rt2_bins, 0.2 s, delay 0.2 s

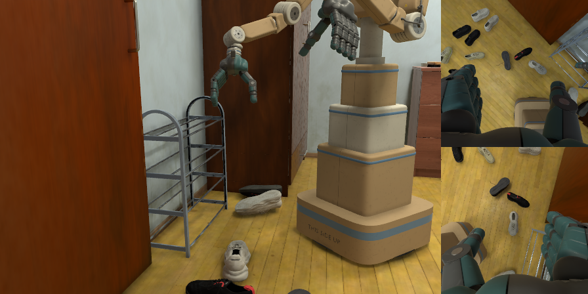R 669 -110 738, 23 34 -91, 84 -55 1, 135, tips 0 -82 181, 43 80 184, 14 80 184, -14 80 184, -43 80 184. L 524 244 918, 41 0 -91, 0 -100 0, 156, tips 0 97 180, 43 -93 183, 14 -93 183, -14 -93 183, -43 -93 183. Camera 1498 1264 894, -47 -85 -22, -87 49 -2

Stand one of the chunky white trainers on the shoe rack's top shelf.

0 128 128 128 128 128 128 33 128 128 128 128 128 128 128 128 128 128 128 128 128 128 128 128 128 128 127 127 128 0 128 128 128 128 128 128 128 128 128 128 128 128 128 128 128
